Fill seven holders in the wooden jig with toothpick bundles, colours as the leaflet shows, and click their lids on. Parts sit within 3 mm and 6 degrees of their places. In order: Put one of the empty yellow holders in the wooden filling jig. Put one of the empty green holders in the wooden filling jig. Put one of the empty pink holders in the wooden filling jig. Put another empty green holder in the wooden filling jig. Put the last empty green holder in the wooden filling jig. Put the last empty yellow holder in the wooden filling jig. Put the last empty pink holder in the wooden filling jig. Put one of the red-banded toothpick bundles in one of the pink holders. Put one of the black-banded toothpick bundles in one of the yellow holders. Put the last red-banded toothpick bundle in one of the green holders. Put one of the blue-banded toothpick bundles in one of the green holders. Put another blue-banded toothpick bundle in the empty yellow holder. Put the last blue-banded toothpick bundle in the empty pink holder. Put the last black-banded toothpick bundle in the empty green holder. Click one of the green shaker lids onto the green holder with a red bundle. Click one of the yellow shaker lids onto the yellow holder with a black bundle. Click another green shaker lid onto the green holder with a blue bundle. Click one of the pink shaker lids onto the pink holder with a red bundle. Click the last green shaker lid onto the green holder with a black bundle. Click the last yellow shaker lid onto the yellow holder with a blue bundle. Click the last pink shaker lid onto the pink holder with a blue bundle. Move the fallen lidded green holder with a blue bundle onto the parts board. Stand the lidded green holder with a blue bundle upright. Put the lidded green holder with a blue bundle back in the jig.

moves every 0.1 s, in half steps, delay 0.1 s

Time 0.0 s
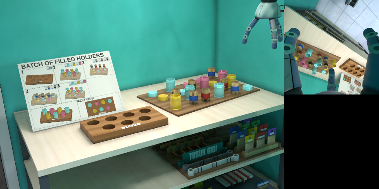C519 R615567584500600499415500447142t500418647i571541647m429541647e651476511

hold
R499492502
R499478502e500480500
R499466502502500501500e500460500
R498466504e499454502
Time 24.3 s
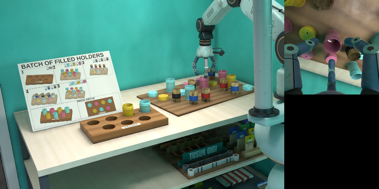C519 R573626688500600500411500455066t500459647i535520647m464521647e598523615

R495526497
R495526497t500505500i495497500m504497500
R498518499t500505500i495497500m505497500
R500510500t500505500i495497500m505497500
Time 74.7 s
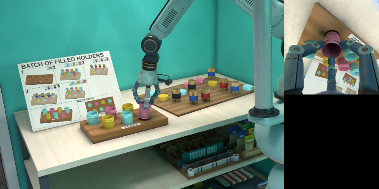C519 R496625583487599508417493445041t500472647i525515646m475514646e562499562

R500506500
R500506500i487491495m513490494
R503508499
R503508499
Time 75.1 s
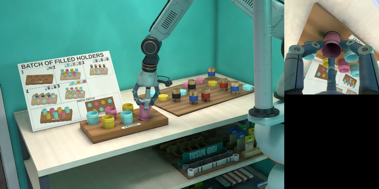C519 R496626583487599508417493445041t500472647i525514646m475514646e561500563

R503508499
R500508500499500497500
R495508502498500495500
R492508503496500491500
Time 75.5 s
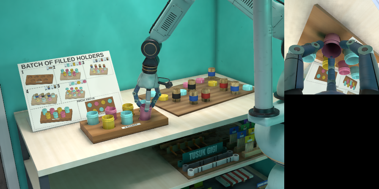C519 R496628583489599507416495445041t500472647i525514646m475514646e560502563

R492508503496500489500
R492510503496500489500
R492510503496500489500
R495510502497500492500
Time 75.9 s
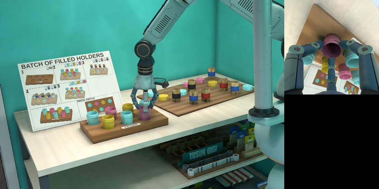C519 R495630584497600504416500445041t500472647i525514646m475514646e556506564

R496508503498500495500
R499506502
R500504500
hold
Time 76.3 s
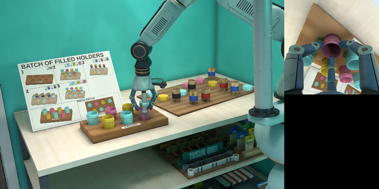C519 R494631584500600503416501445041t500472647i524514646m475514646e555508565

hold
R500500500t500508497i492494497m510494496
R500496500t500502499i497498499m503498499
R500484500500500500500t500499500i501501500m499501500
R504470502t500497500i503502500m497502500
R521466515t500495500i504503500m496502500
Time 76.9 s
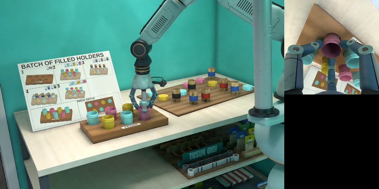C519 R495628584500600503416502445046t500469647i526516647m473515647e557506564

R540470531t500490500i509505500m491505500
R562480551t500493500i507504500m494504500
R578490564498500499500
R583496566
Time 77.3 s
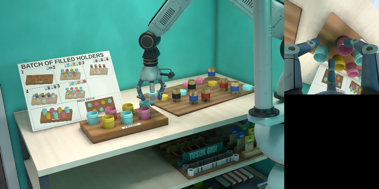C519 R507623594499600503416501445063t500461647i534520647m466519647e565499569

R584500569
R584500569
R582500568498500499500
R585500567
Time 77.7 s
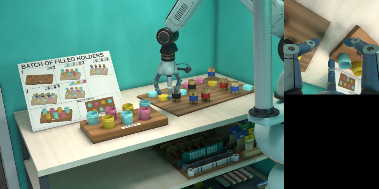C519 R525623609499600502416500445063t500461647i534520647m466520647e575495576

R585500567
R585500567499500497500
R585500567
R584500569
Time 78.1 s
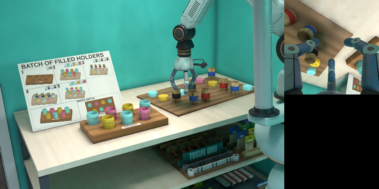C519 R544623624500600500416500445063t500461647i534520647m466520647e584494583

R582500568
R579504565
R573508559
R553512542499500497500
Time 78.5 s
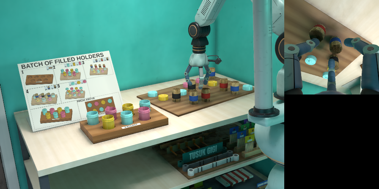C519 R561624638499600500416500445063t500461647i534520647m466520647e592495590

R530516524
R513512509
hold
hold
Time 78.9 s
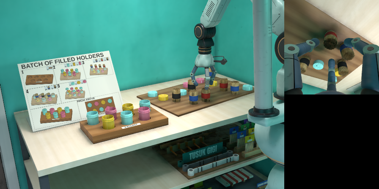C519 R566626642500600500416500445063t500461647i534520647m466520647e593497593

hold
R504514502t500505500i496497500m504498500
R506528501
R504528500t500505500i496497500m504498500
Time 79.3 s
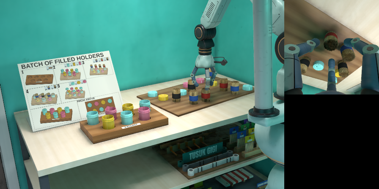C519 R566629642501600500416500445057t500464647i532518647m468518647e593498595

R503520499t500505500i496498500m504498500
Rt500505500i496498500m504498500
Rt500505500i496498500m504497500
R500500500t500505500i496498500m504497500
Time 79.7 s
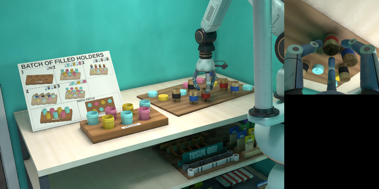C519 R567631641501600500416500445046t500470647i527516647m473516647e593499596

Rt500505500i496498500m504498500
Rt500505500i496498500m504498500
Rt500505500i496497500m504498500
Rt500502499i499499499m501499499
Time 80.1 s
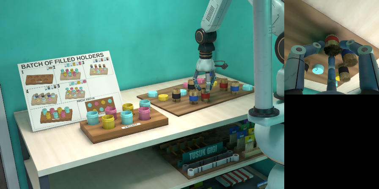C519 R567631642501600500416500445038t500475647i524514647m476514647e593499596

Rt500506497i493495497m507496497
Rt500511495i486492494m513492494
R500498500t500514494i483490492m517490492
R500486500t500513495m516491493
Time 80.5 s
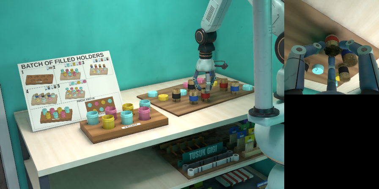C519 R567631642501600500416500445035t500476646i523514646m477513646e593499596

R500468500
R500440500
R498422499
R491426495
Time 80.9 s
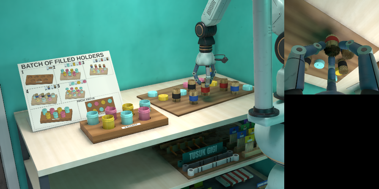C519 R567619642500600500416500445035t500476646i523514646m477513646e596493590

R477444488
R450464475
R423480461
R409490454
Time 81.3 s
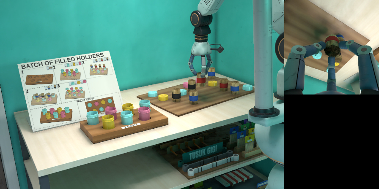C519 R556611636501600500416501445035t500476646i523514646m477513646e593489584

R405496452499500502500
R404498454
R404498451
R404498451
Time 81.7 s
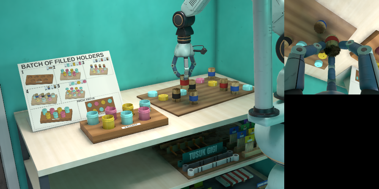C519 R536610626501600500416501445035t500476646i523514646m477513646e584491580

R404500451
R404498451
R405498452499502502500
R404498451
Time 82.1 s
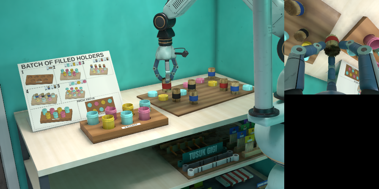C519 R514609615501600500416501446035t500476646i523514646m477513646e573496576

R405498452
R407498453
R405498452
R405498452
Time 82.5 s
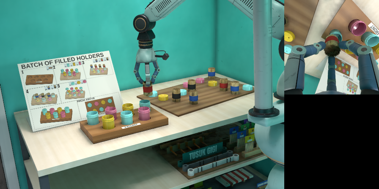C519 R494609605501600500416501446035t500476646i523514646m477513646e562504572

R405500452
R405500452
R406498455
R408502456499502502500
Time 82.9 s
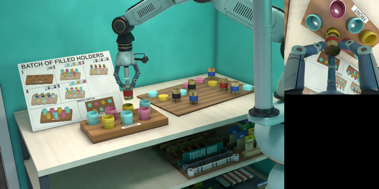C519 R473609594501600500416501446035t500476646i523514646m477513646e550518567

R416506458
R441512470
R466516483
R485510495i485489493m516492493
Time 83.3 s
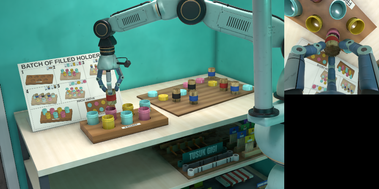C519 R460611588501600500415500447035t500476646i523514646m477513646e541533563

hold
hold
hold
R502508501501500503500
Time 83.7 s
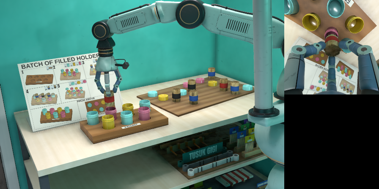C519 R459611587500600500415500447035t500476646i523513646m478513646e541534563

R503516504500500504500
R503524504
R502532501
R500538500
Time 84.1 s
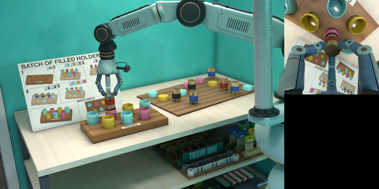C519 R459617588498600499415498447035t500476646i523513646m478513646e541534564

R500540500
R500540500
R500536500
R500526500
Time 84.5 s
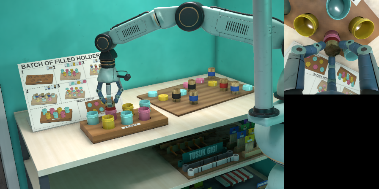C519 R459625588499600499415498447035t500476646i523513646m478513646e540538564

R500516500
Ri484490493m515491494
hold
hold
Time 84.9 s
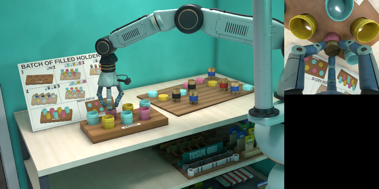C519 R459627588498600500415498447035t500476646i523513646m478513646e540539564

R500498500t500506498i491495497m508495497
R500494500t500501500i500499500m501500500
R504486504t500498500i502501500m498501500
R512478511t500496500i503502500m497502500
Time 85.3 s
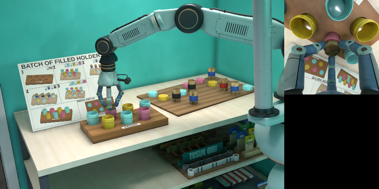C519 R460626588498600500415498447038t500474647i525514647m476514647e540537565

R533476528t500488500i508505500m491505500
R558480545i508505500
R574488557i505503500
R581496566
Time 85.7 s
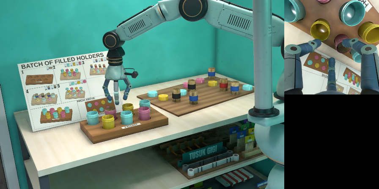C519 R471622597498600500415498447058t500463647i532519647m468519647e547525570

R579500565499500497500
R581500566
R583500566501500498500
R583498566
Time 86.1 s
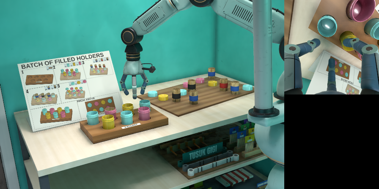C519 R489622612499600499415498447059t500463647i533519647m468519647e557515577

R582498564501500498500
R581500566
R581500566
R581500566501500498500
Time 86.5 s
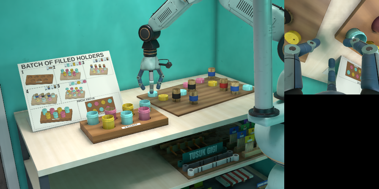C519 R507622626499600499415499447059t500463647i533519647m468519647e566510584

R581500566
R583502566
R579506562501500498500
R569512555
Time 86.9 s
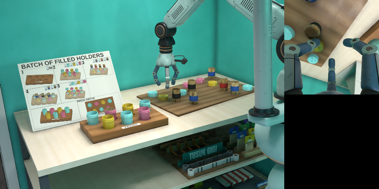C519 R525622640499600500415499447059t500463647i533519647m468519647e575508591

R546518537
R526520520
R509512509501500498500
R503504504
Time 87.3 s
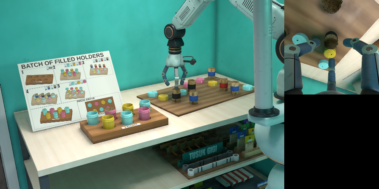C519 R532626646500600500415500447059t500463647i533519647m468519647e577509595

hold
hold
R502516496t500506500i495497500m504497500
R503530495
R503528495t500506500m504497500
